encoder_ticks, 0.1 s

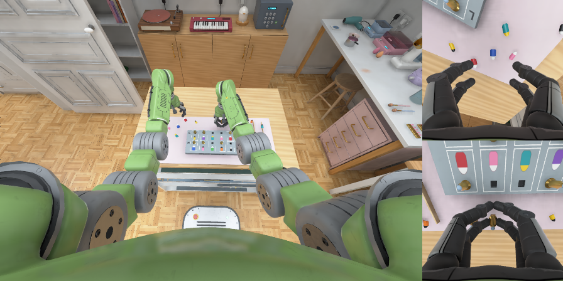R joints -15 34 20 39 143 114 67, 620 -52 61, 0 0 -100, -1 100 0, 0, tips 18 -5 146, 18 8 146, -18 12 147, -18 -12 146. L joints 2 29 26 45 136 124 70, 638 222 104, 2 1 -100, -43 90 0, 68, tips 18 42 145, 18 -42 145, -18 -42 145, -18 42 145. Torso joints 779. Base. Camera 101 2 788, 48 1 -88, 2 -100 0
1876,2430,2277,2495,3670,3343,2814,0,18,-5,146,18,8,146,-18,12,147,-18,-12,146,2072,2382,2347,2565,3597,3455,2845,68,18,42,145,18,-42,145,-18,-42,145,-18,42,145,779,0,0,2048

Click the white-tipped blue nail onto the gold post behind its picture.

1875,2382,2331,2535,3645,3393,2788,0,18,-2,145,18,4,145,-18,6,145,-18,-6,145,2071,2382,2344,2566,3600,3449,2848,62,18,39,145,18,-37,144,-18,-37,144,-18,37,144,779,0,0,2048
